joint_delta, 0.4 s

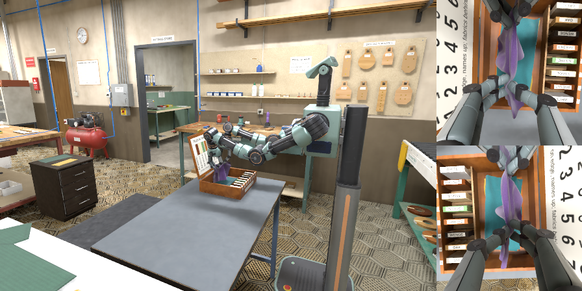R joints 52 -15 57 9 -105 14, 641 -30 956, 1 32 -95, 100 -1 0, 0, tips 0 -4 147, 12 8 148, -12 7 147. L joints 51 -10 59 12 -108 11, 643 85 955, 0 -29 -96, -100 1 0, 0, tips 0 6 143, 12 -7 145, -12 -6 145. Torso joints 724. Base. Camera 14 1407 1458, 41 -88 -24, -91 -42 0

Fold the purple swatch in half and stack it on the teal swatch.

R501501497501501499500t500514493i500489495m500489495 L504500494500502500500t500493497i500507497m500506497 B500500500
